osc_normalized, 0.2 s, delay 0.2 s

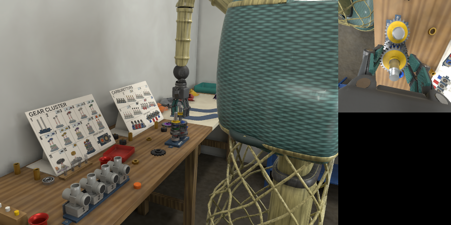R 529 -219 166, -1 0 -100, 100 -2 -1, 65. Base. Camera -266 1046 601, 54 -79 -28, -82 -57 2

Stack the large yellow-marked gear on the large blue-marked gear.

[-0.001, 0.000, -0.035, 0.000, 0.000, 0.000, 0.02, 0.000, 0.000, 0.000]
